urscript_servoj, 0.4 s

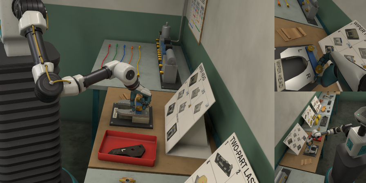R joints -4 45 110 43 -64 4, 434 -396 78, -1 -1 -100, 98 18 -2, 37, tips 15 21 124, 23 73 126, 6 73 125, -10 40 65, -21 39 59. Torso joints 435. Base. Camera -198 -1526 764, 43 80 -42, 89 -44 9
servoj([-0.0678, 0.7853, 1.9151, 0.7464, -1.1163, 0.0637])
rq_move(156)
set_thumb([0.015, 0.021, 0.124])
set_index([0.023, 0.073, 0.126])
set_middle([0.006, 0.073, 0.125])
set_ring([-0.010, 0.040, 0.065])
set_little([-0.021, 0.039, 0.059])
set_torso([0.435])
set_base([0.000, 0.000, 0.0000])

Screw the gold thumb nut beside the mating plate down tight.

servoj([0.1436, 0.8354, 1.6662, 1.3169, -1.3387, -0.8433])
rq_move(183)
set_thumb([0.015, 0.030, 0.123])
set_index([0.023, 0.068, 0.125])
set_middle([0.006, 0.068, 0.124])
set_ring([-0.010, 0.040, 0.064])
set_base([0.000, 0.000, 0.0001])
